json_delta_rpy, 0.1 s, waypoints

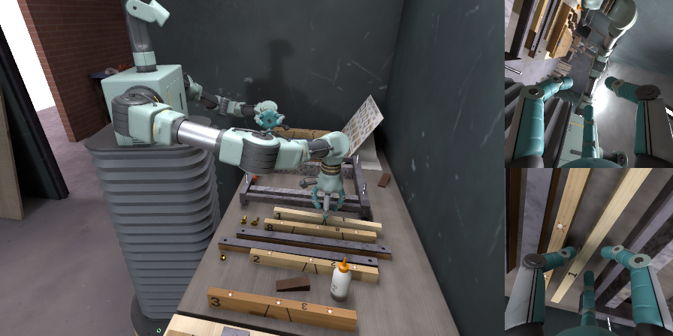R 612 -172 76, 0 0 -100, 28 96 0, 43, tips 0 -30 147, 26 15 147, -26 15 147. L 430 107 271, -1 -100 1, 87 0 50, 56, tips 0 36 147, 31 -18 147, -31 -18 147. Base. Camera 391 -948 663, -3 88 -48, 100 2 -3

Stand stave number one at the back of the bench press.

{"right": {"position": {"x": -0.7, "y": 2.0, "z": -29.2}, "rotation": {"roll": -0.1, "pitch": -0.1, "yaw": 0.0}, "grip": 0.30, "thumb": {"thumb_x": 0.0, "thumb_y": -0.6, "thumb_z": 0.5}, "index": {"index_x": 0.4, "index_y": 0.1, "index_z": 0.1}, "middle": {"middle_x": -0.4, "middle_y": 0.1, "middle_z": 0.1}}, "left": {"position": {"x": 0.0, "y": -0.2, "z": 0.1}, "rotation": {"roll": 0.4, "pitch": 0.3, "yaw": 0.0}, "grip": 0.40, "thumb": {"thumb_x": 0.0, "thumb_y": 0.1, "thumb_z": 0.0}, "index": {"index_x": 0.8, "index_y": -0.3, "index_z": -0.1}, "middle": {"middle_x": -0.8, "middle_y": -0.3, "middle_z": -0.1}}, "base": {"forward": -0.2, "left": -0.7, "turn_left": 0.0}}
